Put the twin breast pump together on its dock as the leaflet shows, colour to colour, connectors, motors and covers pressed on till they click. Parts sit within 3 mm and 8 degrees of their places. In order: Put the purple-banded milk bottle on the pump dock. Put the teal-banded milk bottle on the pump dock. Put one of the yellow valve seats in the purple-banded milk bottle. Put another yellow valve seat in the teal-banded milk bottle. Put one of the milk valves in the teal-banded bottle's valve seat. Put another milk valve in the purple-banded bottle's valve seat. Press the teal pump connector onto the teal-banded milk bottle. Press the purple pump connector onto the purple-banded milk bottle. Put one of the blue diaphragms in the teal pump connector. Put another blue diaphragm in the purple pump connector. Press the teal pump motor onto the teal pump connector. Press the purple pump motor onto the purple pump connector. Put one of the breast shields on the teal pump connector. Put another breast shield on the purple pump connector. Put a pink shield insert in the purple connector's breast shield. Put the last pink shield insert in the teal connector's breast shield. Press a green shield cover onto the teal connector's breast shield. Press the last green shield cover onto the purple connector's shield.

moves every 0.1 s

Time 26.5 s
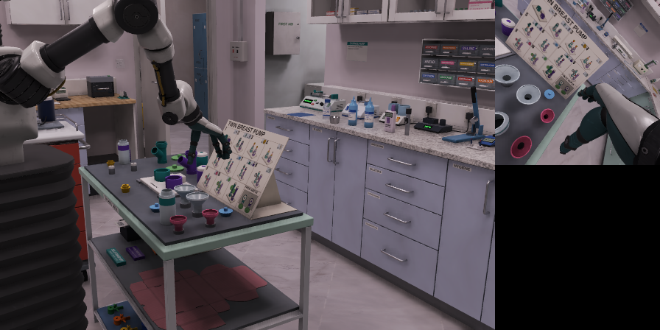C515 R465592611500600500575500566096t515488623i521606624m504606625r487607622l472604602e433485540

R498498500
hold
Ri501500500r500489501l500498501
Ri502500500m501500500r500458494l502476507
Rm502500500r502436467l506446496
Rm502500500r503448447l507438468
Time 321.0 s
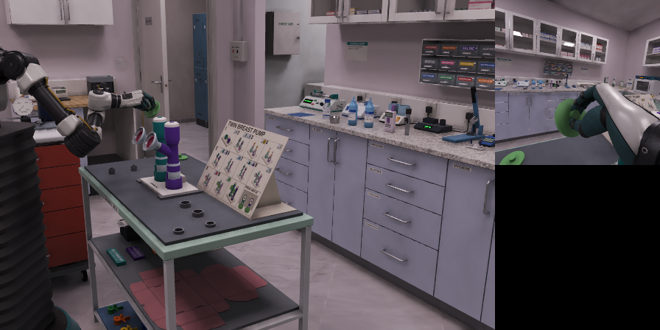C515 R390576776553558562579440488013t515533624i523560625m506561625r490542556l478542551e351591674

R488488496505499499500
hold
hold
R499499502500500500500
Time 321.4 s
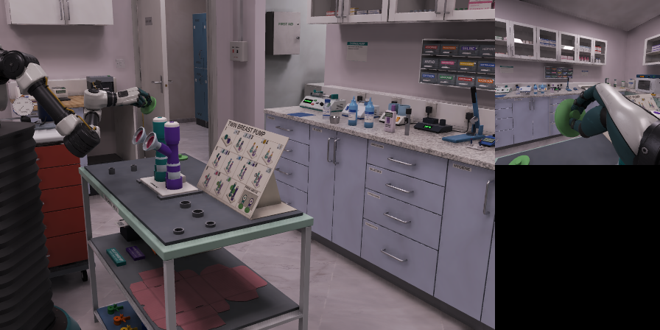C515 R387573774553555565579440486013t515533624i523560625m506561625r490542556l478542551e351591673

hold
R498499501 B500501499
B496506491
Rm499489494r500501500 B490515477
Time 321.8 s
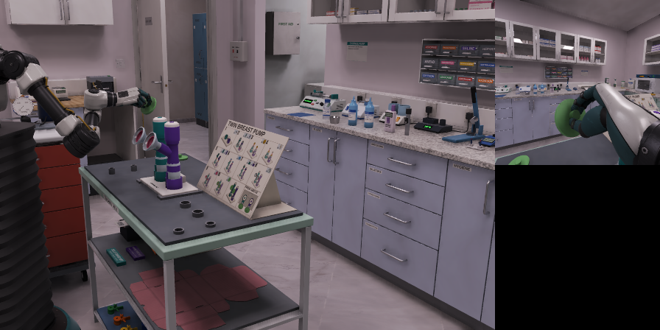C515 R388573774553555564579440486013t515533624i523560625m506561625r490542556l478542551e349591672

B484526460
B479536446
B476543436
B474545432
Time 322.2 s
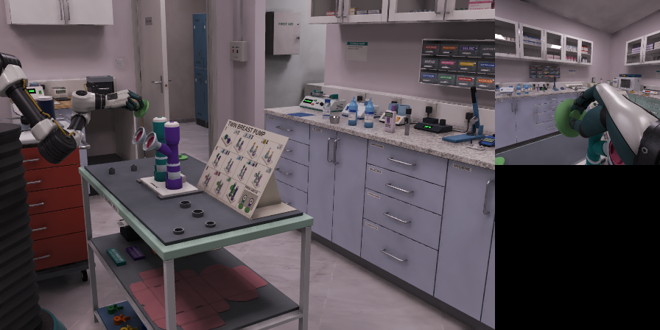C515 R383573748562555556576440475012t515533624i523560625m506561624r490543556l478542551e330592653

B475544433
B478539441
B482532452
Ri499490497m500489496 B487522466
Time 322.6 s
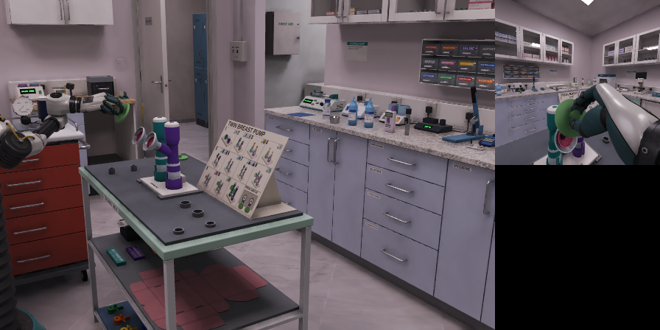C515 R371572718571555545570440462012t515533624i523560625m506561624r490543556l478542551e305591634

B494511483
hold
hold
hold
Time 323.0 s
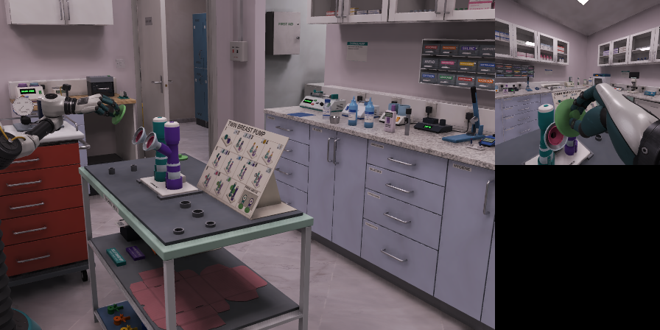C515 R371573714572555543570440460012t515533624i524560625m506561625r490543556l478542551e301591631

hold
hold
hold
hold
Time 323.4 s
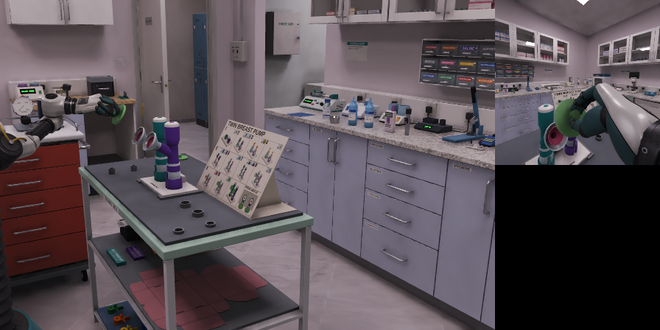C515 R370573714572555543569440460012t515533624i524560625m506561625r490543556l478542551e300591632

hold
hold
Rt501520492m499488494
R501502502
